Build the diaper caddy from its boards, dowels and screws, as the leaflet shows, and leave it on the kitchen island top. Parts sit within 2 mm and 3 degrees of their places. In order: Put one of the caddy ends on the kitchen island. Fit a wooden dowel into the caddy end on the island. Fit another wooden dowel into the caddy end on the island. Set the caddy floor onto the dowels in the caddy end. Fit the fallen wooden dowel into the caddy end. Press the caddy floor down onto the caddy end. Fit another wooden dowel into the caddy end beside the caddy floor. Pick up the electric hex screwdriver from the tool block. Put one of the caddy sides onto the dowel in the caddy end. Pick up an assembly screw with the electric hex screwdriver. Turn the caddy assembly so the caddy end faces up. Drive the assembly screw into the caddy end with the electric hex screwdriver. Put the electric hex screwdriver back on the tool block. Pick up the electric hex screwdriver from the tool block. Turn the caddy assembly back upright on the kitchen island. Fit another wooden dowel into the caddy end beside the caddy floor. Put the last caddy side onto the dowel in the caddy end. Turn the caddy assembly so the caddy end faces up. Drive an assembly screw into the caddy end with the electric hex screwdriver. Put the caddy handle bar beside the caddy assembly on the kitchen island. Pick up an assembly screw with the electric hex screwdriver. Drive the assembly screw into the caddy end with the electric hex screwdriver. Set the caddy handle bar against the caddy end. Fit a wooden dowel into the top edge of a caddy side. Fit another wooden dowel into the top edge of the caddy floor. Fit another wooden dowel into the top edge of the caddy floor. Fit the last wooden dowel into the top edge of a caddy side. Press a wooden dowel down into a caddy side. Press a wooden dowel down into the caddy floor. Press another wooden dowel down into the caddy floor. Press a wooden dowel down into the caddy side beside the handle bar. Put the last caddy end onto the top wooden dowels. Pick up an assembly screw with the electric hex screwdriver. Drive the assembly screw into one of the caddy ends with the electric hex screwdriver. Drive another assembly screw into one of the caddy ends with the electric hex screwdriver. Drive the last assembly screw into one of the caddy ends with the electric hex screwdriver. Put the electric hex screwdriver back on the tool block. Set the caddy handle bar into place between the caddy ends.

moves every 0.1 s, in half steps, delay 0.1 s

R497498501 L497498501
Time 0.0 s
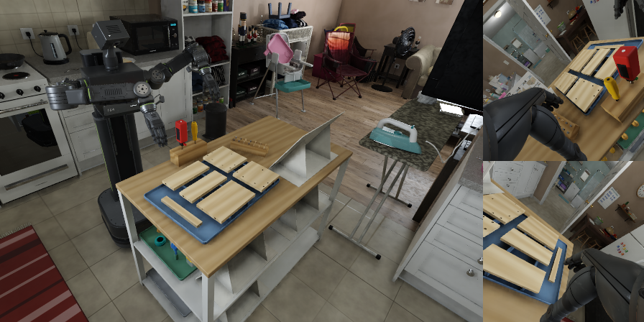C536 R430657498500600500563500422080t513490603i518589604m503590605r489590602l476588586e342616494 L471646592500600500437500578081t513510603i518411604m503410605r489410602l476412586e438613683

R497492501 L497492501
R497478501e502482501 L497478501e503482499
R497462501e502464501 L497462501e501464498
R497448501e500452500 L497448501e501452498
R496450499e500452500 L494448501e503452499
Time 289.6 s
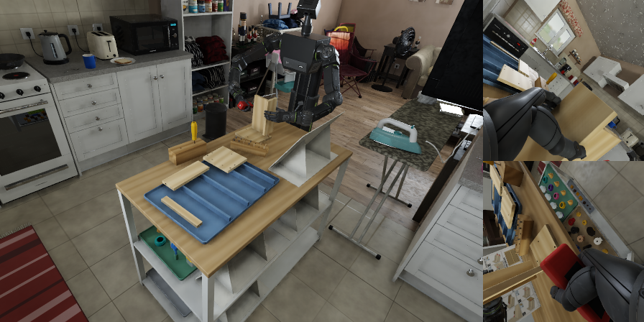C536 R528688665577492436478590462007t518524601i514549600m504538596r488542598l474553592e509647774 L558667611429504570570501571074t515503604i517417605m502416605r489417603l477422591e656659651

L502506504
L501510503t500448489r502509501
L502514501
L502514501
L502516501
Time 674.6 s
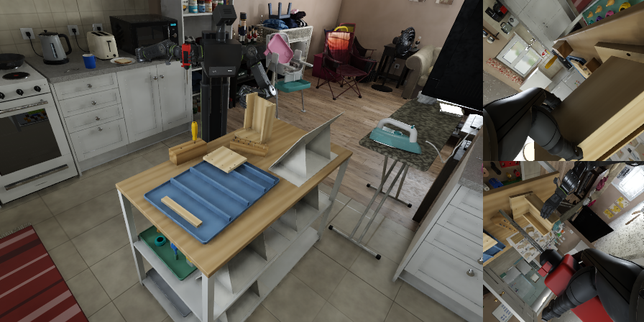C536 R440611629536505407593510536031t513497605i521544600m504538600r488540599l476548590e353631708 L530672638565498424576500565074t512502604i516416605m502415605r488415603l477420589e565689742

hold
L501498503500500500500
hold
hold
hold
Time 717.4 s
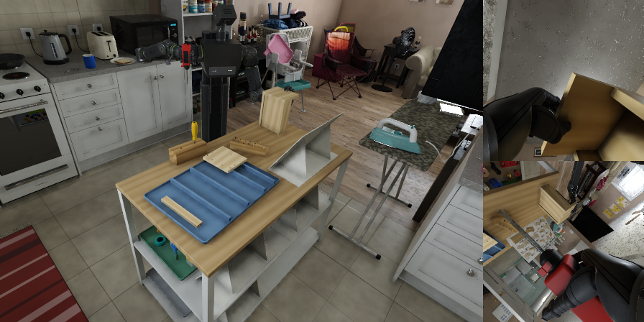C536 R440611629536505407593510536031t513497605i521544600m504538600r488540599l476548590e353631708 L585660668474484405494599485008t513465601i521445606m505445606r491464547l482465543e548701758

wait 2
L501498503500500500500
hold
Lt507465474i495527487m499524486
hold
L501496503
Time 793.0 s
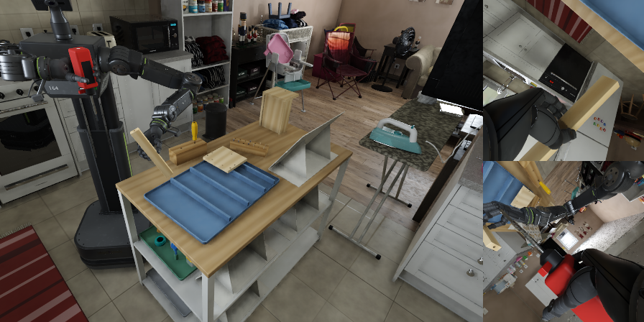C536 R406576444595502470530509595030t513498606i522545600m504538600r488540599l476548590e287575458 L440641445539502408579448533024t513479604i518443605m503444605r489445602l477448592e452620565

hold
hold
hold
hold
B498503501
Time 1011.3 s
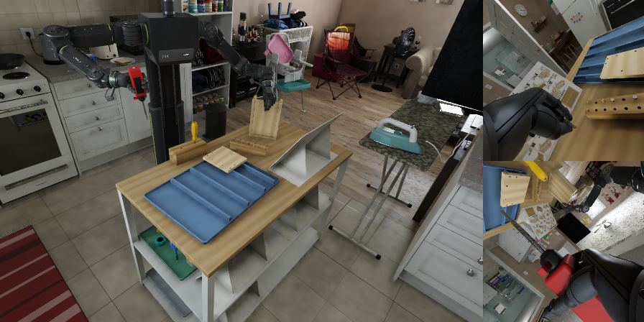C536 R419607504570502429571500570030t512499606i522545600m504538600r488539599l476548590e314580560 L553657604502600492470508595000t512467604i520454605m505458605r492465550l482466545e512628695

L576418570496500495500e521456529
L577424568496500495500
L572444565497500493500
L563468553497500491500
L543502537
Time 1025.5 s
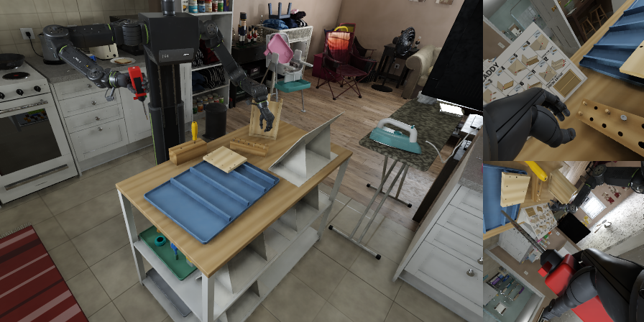C536 R419607504570502429572500570030t512499606i522545600m504538600r488539599l476548590e314580560 L546686581494600503431494572021t513477604i520444605m505444605r492466556l482467550e504641667

L443548449497484491500
L457528460495490489500
L469516474496496492500
L483506486
hold
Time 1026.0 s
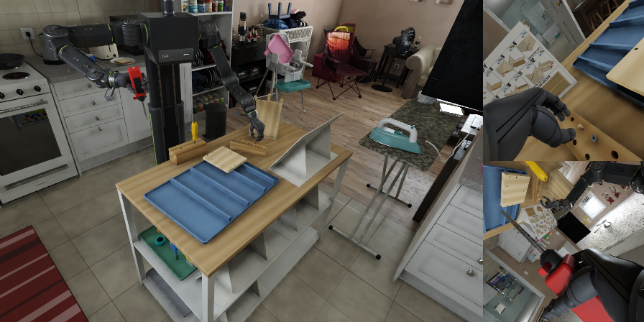C536 R418607504570502429571500570030t512499606i522545600m504538600r488539599l476548590e314580560 L537692572500600501426499567021t513477604i520444605m505444605r492466556l482467550e496646660

L498500499498500499500
hold
L501498503
hold
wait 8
L499508504
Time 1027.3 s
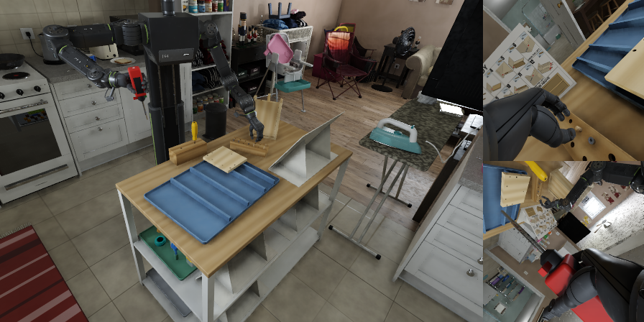C536 R418607504570502429571500570030t512499606i522545600m504538600r488539599l476548590e314580560 L537692572500600500426500567021t513477604i520444605m505444605r492466556l482467550e495646660

L499516504
L499528504499500502500
L499534504
L499534504
L499528504
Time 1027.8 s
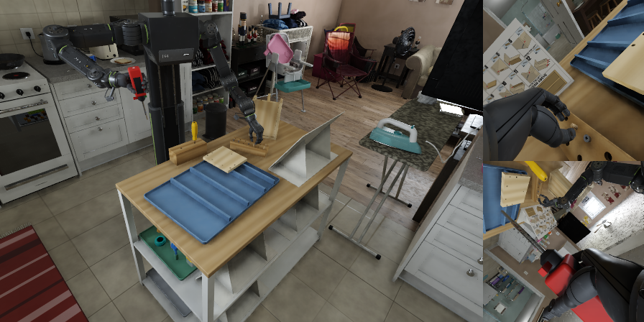C536 R418607504570502429571500570030t512499606i522545600m504538600r488539599l476548590e314580560 L537698572499600500426500567021t513477604i520444605m505444605r492466556l482467550e494646659

L501520503
L501514503
hold
hold
hold
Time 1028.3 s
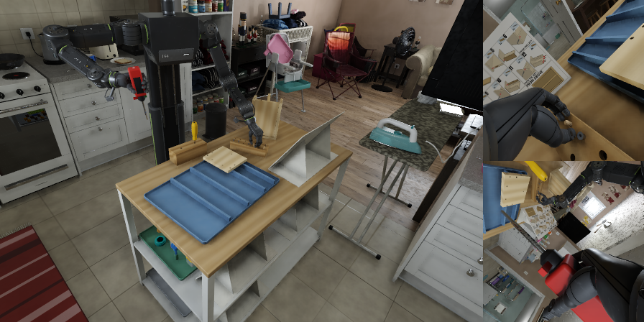C536 R418607504570502429571500570030t512499606i522545600m504538600r488539599l476548590e314580560 L537701572500600500426500567021t513477604i520444605m505444605r492466556l482467550e494647659

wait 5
Lt500498500i500501500m500502500
Lt500495500i500504500m500505500
hold
Lt500496500i500504500m500505500
Lt500496500i500504500m500505500
Li500504500m500505500
Lt500496500i500504500m500505500
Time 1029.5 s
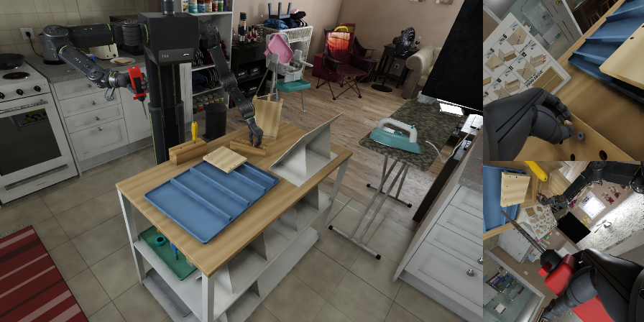C536 R418607504570502429571500570030t512499606i522545600m504538600r488539599l476548590e314580560 L537701572500600500426500567008t513471604i520450605m505451605r492466556l482467550e494647659

Lt500496500i500505500m500505500
Lt500496500i500505500m500505500
Lt500501500i500505500
Lt500496499i499501499m500501499r500500499
Lt500493497i499502498m500501498r500500497l500500498
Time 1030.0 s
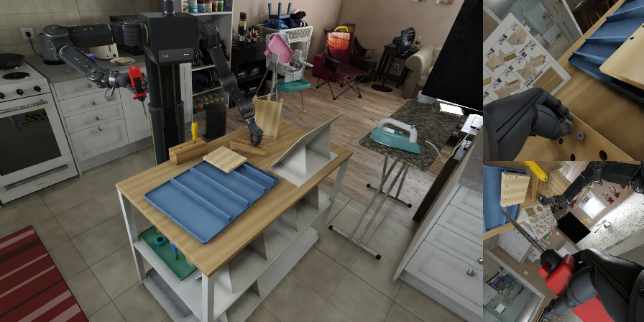C536 R418607504570502429571500570030t512499606i522545600m504538600r488539599l476548590e314580560 L537701572500600500426500567001t513470605i520455606m505457606r492466556l482467550e494647659

Li499500499
Lt501492498i500503499m500503499l501500498
Li499504499r500500498l501500498
Lt501494499i499505499r500500498
Lr500500498l500500498
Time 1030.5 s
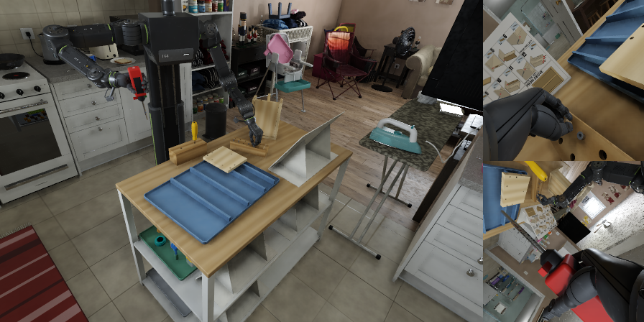C536 R418607504570502429571500570030t512499606i522545600m504538600r488539599l476548590e314580560 L536701572500600500426500567000t513467604i520454606m505458605r492466552l483467547e494647659

hold
hold
L499498504m500501500r499499499l500499499
L499496504
L499492504
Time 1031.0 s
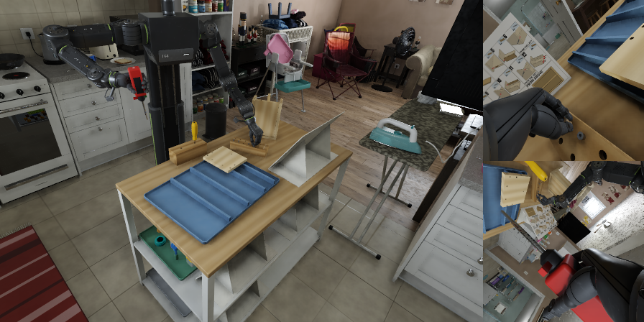C536 R418607504570502429571500570030t512499606i522545600m504538600r488539599l476548590e314580560 L536701572500600500426500567000t513467605i520454606m505458605r491466550l482466545e494647659

L499488504
L499484504
L501482503
L501480503
L501478503
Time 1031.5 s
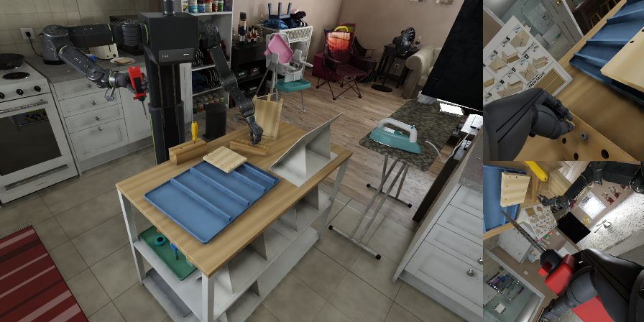C536 R418607504570502429571500570030t512499606i522545600m504538600r488539599l476548590e314580560 L536698573500600500426500567000t513467605i520454606m505458605r491465550l482466545e494647660

L499476502
L501478503
hold
L501492503
hold
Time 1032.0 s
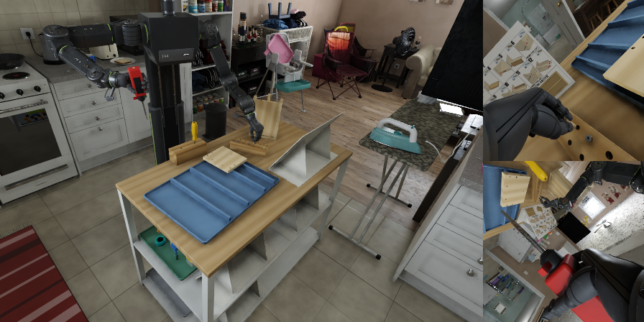C536 R418607504570502429571500570030t512499606i522545600m504538600r488539599l476548590e314580560 L536694573500600500426500567000t513467605i520454606m505458605r491465550l482466545e495646660

hold
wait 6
L506476509
L512450521497500501500
L528424544494504501500
L541412570493510500500
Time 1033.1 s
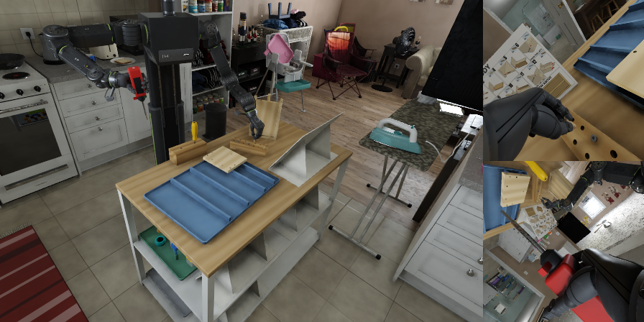C536 R418607503570502429571500570030t512499606i522545600m504538600r488539599l476548590e314580560 L538688575499600499426500567000t513467605i520454606m505458605r491465550l482466545e497646664

L548404585491516499500
L549398590492518497500
L546396592493518495500
L543396593496518495500i499505498m500500499
L542400594498516496500
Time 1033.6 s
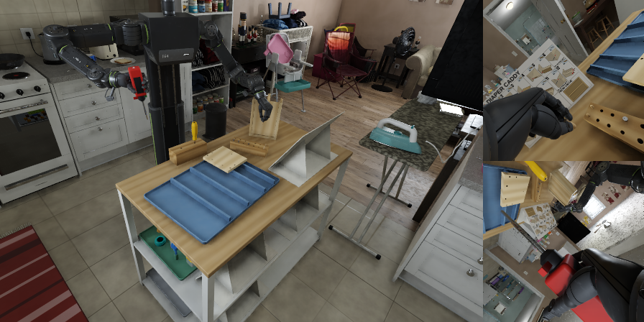C536 R419607504570501429571500570030t512499606i522545600m504538600r488539599l476548590e314580560 L548666593502600493435506575000t513467605i520454606m505458605r491465550l482466545e507637684

L542402597499514497500
L544406601502512497500
L545408600504510498500
L543422588504512498500
L538442575504512498500
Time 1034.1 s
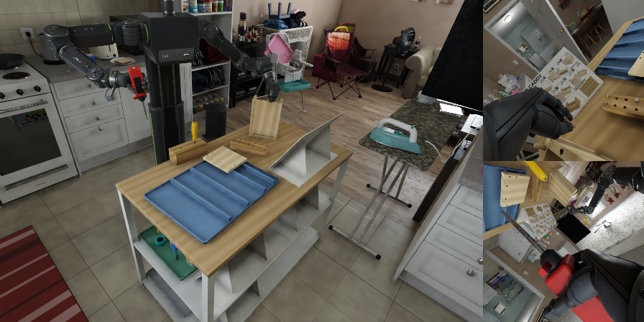C536 R419607504570501429571500570030t512499606i522545600m504538600r488539599l476548590e314580559 L558647613504600494442507581000t513467605i520454606m505457605r491465550l482466545e513623701

L526482550502510497500
L513516526
L505532511
L501528506
L501518503
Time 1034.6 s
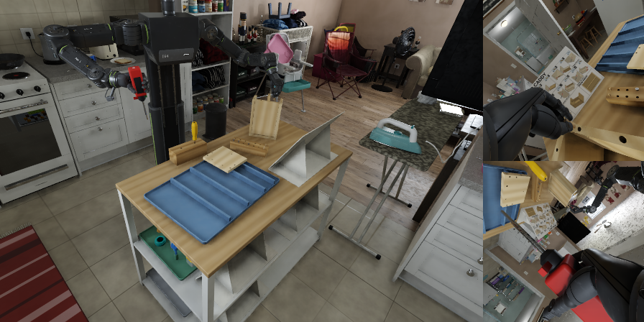C536 R419607504570502429571500570030t512499606i522545600m504538600r488539599l476548590e314580559 L561648619505600495446507584000t513467605i520454606m505457605r491465550l482466545e512621705

hold
hold
hold
L498498503
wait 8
L496502502
L493504503
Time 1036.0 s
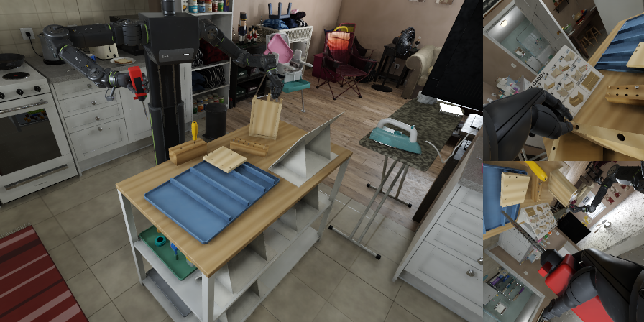C536 R419607504570502429571500570030t512499606i522545600m504538600r488539599l476548590e314580559 L561649619505600495446507584000t513467605i520454606m505457605r491465550l482466545e511622705

hold
L496502502
hold
hold
Lt502494498i499506498m500501500
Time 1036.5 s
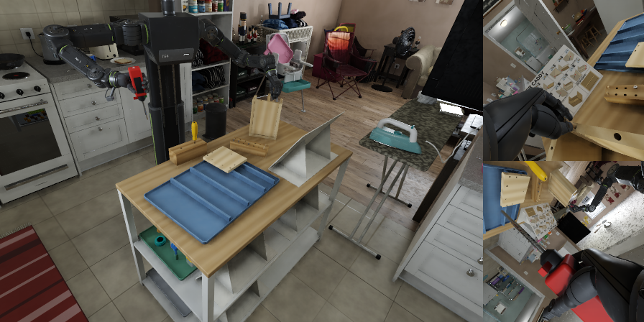C536 R419607504570502429571500570030t512499606i522545600m504538600r488539599l476548590e314580559 L561650619505600495446507584000t513467605i520454606m505457605r491465550l482466545e511622706

hold
Lt500494498i499504499m500503499
Lt500496499i499503499m500502499
hold
hold
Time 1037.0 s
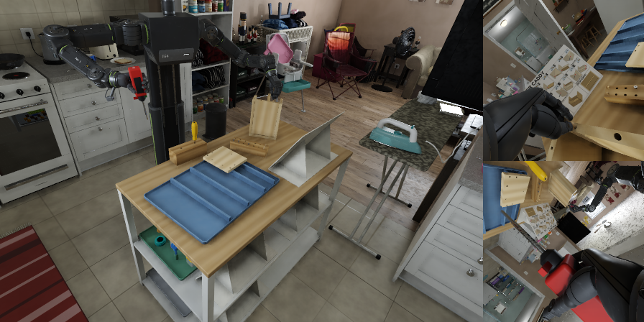C536 R419607504570502429571500570030t512499606i522545600m504538600r488539599l476548590e314580559 L561650619505600495446507584000t513467605i520454606m505458605r491465550l482466545e511622706

Lr500500501l500500501
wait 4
L498500503
L498502503
Lt500495498r500500499
L501504503l501500499
Lm500502499
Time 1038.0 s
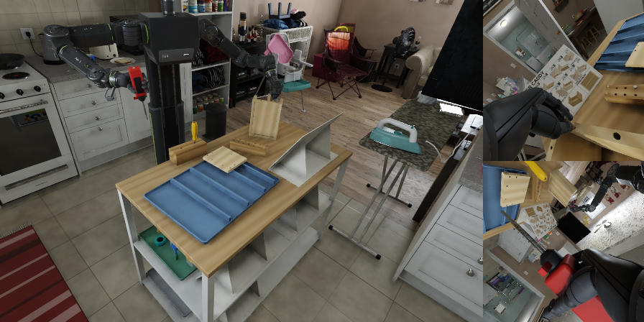C536 R419607504570502429571500570030t512499606i522545600m504538600r488539599l476548590e314580559 L560650619505600495446507584000t513467604i521454606m505458605r491465551l482466546e511622706

hold
hold
Lt501496499m500501500
hold
hold
Lr500500501l500500501
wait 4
L499502502
L499506502
L499508502
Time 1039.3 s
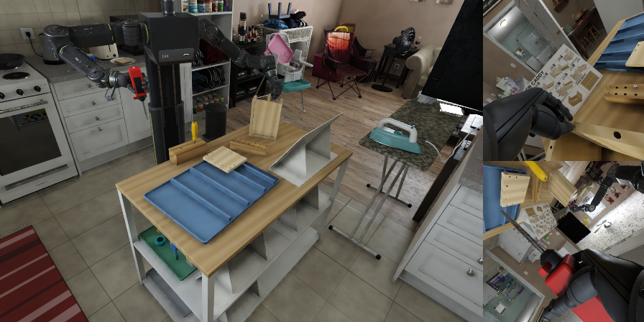C536 R419607504570502429571500570030t512499606i522545600m504538600r488539599l476548590e314580559 L561651619505600495446507584000t513467604i520455606m505458605r492466551l482466546e511622706

L499508502
L499508502t501495498m500501499
Lt501494498r500499499l500500499
hold
hold
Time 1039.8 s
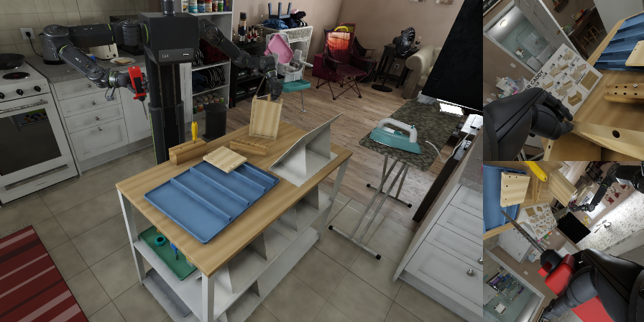C536 R419607504570502429571500570030t512499606i522545600m504538600r488539599l476548590e314580559 L561652619505600495446507584000t513467604i520455606m505459604r492465550l482466545e510623705

L499502502r500500499
hold
hold
hold
hold
L499500502
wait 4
Lt500497499i499501499m500498500r500500501
Lt500503500i500496500m500492501r500500502l500500501
Lt500509501i501491500m500487502r500500503l500500503
Lt500510501i501491500m500486502r500500503
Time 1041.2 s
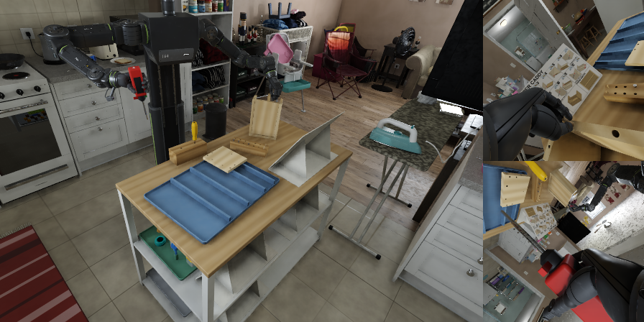C536 R419607504570502429571500570030t512499606i522545600m504538600r488539599l476548590e314580559 L561652619505600495446507584004t513469604i520451605m505453604r492465551l482466546e510623706

Lt500509500i499493500m500488501r500500503
Lt500504500m500496500l500500501
Li499499500l500500501
Lr500501501
hold
Ll501500501
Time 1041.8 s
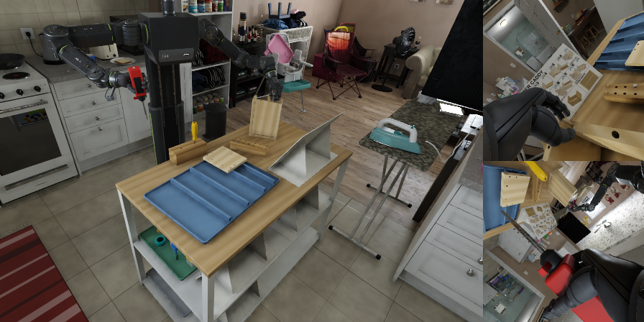C536 R419607504570502429571500570030t512499606i522545600m504538600r488539599l476548590e314580559 L561652619505600495446507584021t513477605i520444605m505444605r492466555l482466550e510623706

Lr500500501
hold
Ll500501500
Ll500501500
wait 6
L501494503
L499474502
L498454499
L494450477498498503500
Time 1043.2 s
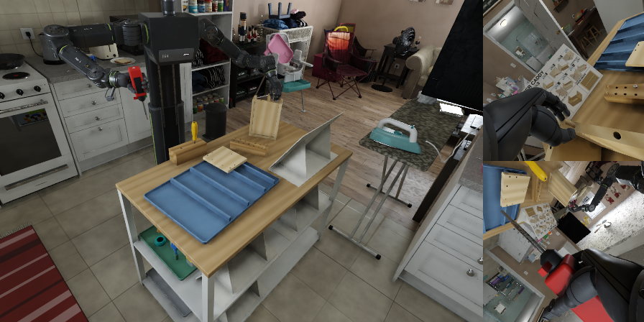C536 R419607504570502429571500570030t512499606i522545600m504538600r488539599l476548590e314580559 L561648619505600494446507584020t513477605i520444605m505444605r492466556l482467550e511622706

L491466450494494508500
L486508425493490510500
L485550412493488510500
L487582410495488507500
L485596412499488504500
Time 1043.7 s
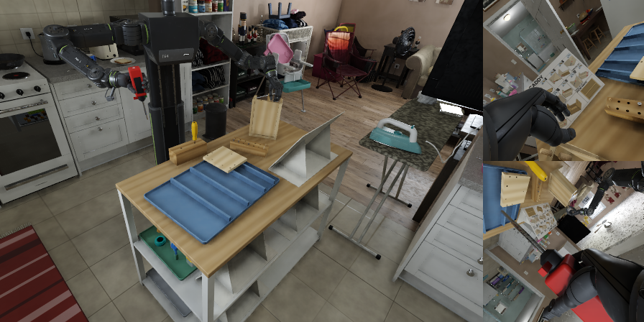C536 R419607504570502429571500570030t512499606i522545600m504538600r488539599l476548590e314580559 L558652604499600492440506580020t513477605i520444605m505444605r492466556l482467550e515625694

L486602415503488502500
L486604415506486502500
L485604417507486500500
L483604415507486500500
L478604416508484503500
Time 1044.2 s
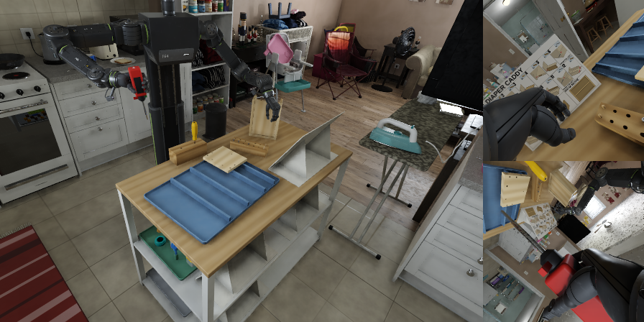C536 R419607504570502428572500570030t512499606i522545600m504538600r488539599l476548590e314580560 L556674586497600496432501573020t513477605i520444605m505444605r492466556l482467550e510636674

L476602418506484502500
L476588425504486501500
L479568435502490497500
L485544448502496494500
L489526463503498492500
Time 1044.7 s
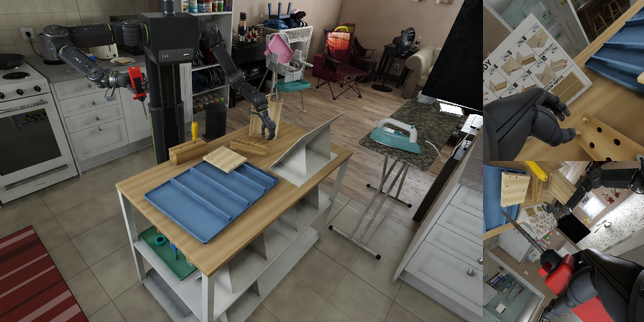C536 R418607503570502428572500570030t512499606i522545600m504538600r488539599l476548590e314580560 L552691570497600499426498567020t513477605i520444605m505444605r492466556l482467550e504640655

L493512478
hold
L498500499
hold
hold
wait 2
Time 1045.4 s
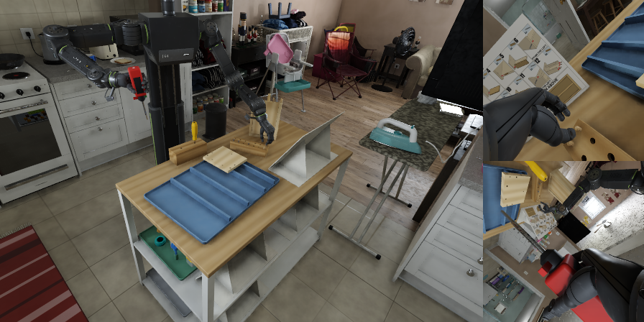C536 R418607504570502429571500570030t512499606i522545600m504538600r488539599l476548590e314580560 L551692567500600500426499567020t513477605i520444605m505444605r492466556l482467550e502640651

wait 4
L501506503
L499514504498502499500
L499526504
L498534506
L499532504
L499528504
